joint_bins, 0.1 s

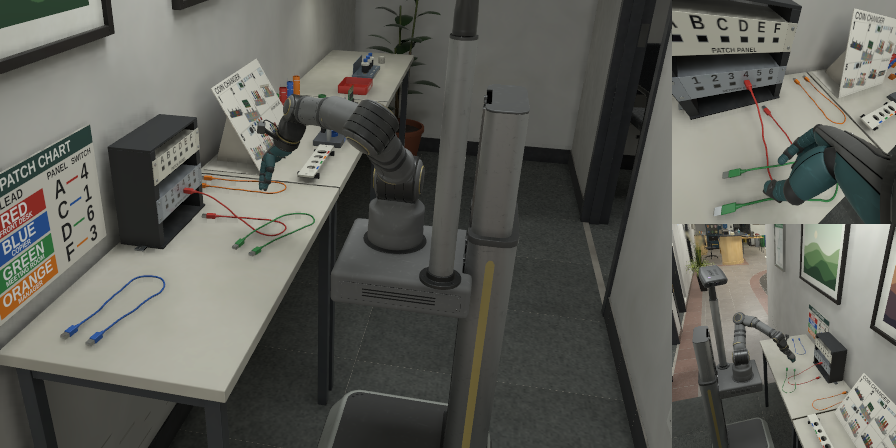R joints -88 51 -116 137 65 58 7, 393 -28 146, 14 47 -87, 51 -79 -35, 14, tips 13 21 105, 13 59 105, 6 37 62. Torso joints 493. Base. Camera -102 1437 797, 19 -88 -44, -98 -22 2

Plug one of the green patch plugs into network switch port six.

140 125 134 129 149 138 93 47 128 128 128 128 128 128 128 128 128 128 128 128 128
